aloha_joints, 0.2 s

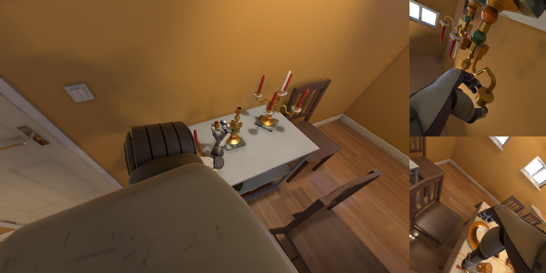R joints 56 77 -29 120 -105 86 -146, 487 -364 1316, 1 1 -100, 100 3 2, 96, tips 15 -12 123, 21 106 124, 4 106 125, -13 107 122, -28 104 102. L joints -13 32 -11 75 -96 -72 29, 390 590 997, -2 90 44, -100 -2 0, 40, tips 14 -18 124, 24 -73 126, 5 -73 125, -10 -42 60, -22 -41 54. Torso joints 893. Base. Head 66 50. Camera 81 70 1601, 26 59 -77, 92 -40 0
[-0.224, 0.558, -0.195, 1.303, -1.681, -1.265, 0.499, 0.41, 0.014, -0.018, 0.124, 0.024, -0.073, 0.126, 0.005, -0.073, 0.125, -0.010, -0.042, 0.060, -0.022, -0.041, 0.054, 0.977, 1.341, -0.513, 2.086, -1.827, 1.501, -2.547, 1.00, 0.015, -0.012, 0.123, 0.021, 0.106, 0.124, 0.004, 0.106, 0.125, -0.013, 0.107, 0.122, -0.028, 0.104, 0.102, 0.893, 0.000, 0.000, 0.000, 1.159, 0.873]

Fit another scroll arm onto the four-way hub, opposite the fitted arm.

[-0.219, 0.545, -0.203, 1.300, -1.689, -1.274, 0.495, 0.45, 0.015, -0.018, 0.124, 0.024, -0.076, 0.126, 0.006, -0.076, 0.125, -0.010, -0.040, 0.064, -0.021, -0.040, 0.057, 0.977, 1.342, -0.513, 2.086, -1.827, 1.500, -2.547, 1.00, 0.015, -0.012, 0.123, 0.021, 0.106, 0.124, 0.004, 0.106, 0.125, -0.013, 0.107, 0.122, -0.028, 0.104, 0.102, 0.893, 0.000, 0.000, 0.000, 1.157, 0.872]
